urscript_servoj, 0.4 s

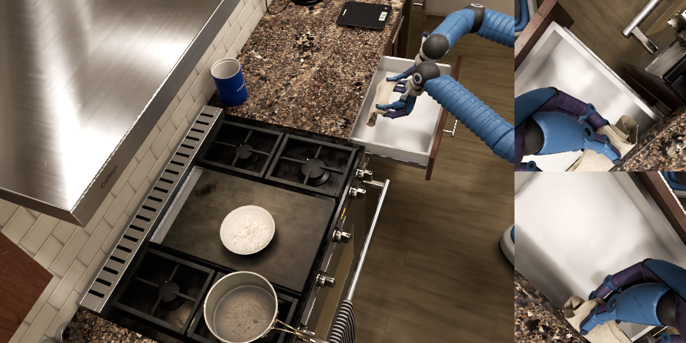R joints 65 76 -33 119 68 -106 -107, 650 -604 980, 67 -57 -47, -33 33 -88, 0, tips 15 33 144, 24 49 142, 6 49 144, -11 44 138. L joints 110 -17 -86 63 -95 74 35, 754 -502 979, 60 -65 -47, 34 -33 88, 2, tips 14 -33 144, 23 -51 142, 6 -48 143, -10 -44 138. Torso joints 207. Camera 1418 565 2310, -9 -61 -79, -92 36 -17
servoj([1.1396, 1.3297, -0.5735, 2.0735, 1.1878, -1.8457, -1.8760]) # right
rq_move(254) # right
set_thumb([0.015, 0.033, 0.144]) # right
set_index([0.024, 0.049, 0.142]) # right
set_middle([0.006, 0.049, 0.144]) # right
set_ring([-0.011, 0.044, 0.138]) # right
servoj([1.9247, -0.2899, -1.4956, 1.0993, -1.6665, 1.2851, 0.6118]) # left
rq_move(251) # left
set_thumb([0.014, -0.033, 0.144]) # left
set_index([0.023, -0.051, 0.142]) # left
set_middle([0.006, -0.048, 0.143]) # left
set_ring([-0.010, -0.044, 0.138]) # left
set_torso([0.207])

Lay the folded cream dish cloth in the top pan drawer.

servoj([1.1149, 1.3651, -0.5679, 2.0889, 1.2099, -1.8219, -1.8726]) # right
rq_move(255) # right
set_thumb([0.017, 0.060, 0.140]) # right
set_index([0.020, 0.036, 0.136]) # right
set_middle([0.005, 0.039, 0.138]) # right
set_ring([-0.011, 0.042, 0.137]) # right
servoj([1.9238, -0.2998, -1.5007, 1.1057, -1.6646, 1.2952, 0.6256]) # left
rq_move(255) # left
set_thumb([0.017, -0.059, 0.140]) # left
set_index([0.020, -0.037, 0.136]) # left
set_middle([0.006, -0.039, 0.139]) # left
set_ring([-0.010, -0.043, 0.138]) # left
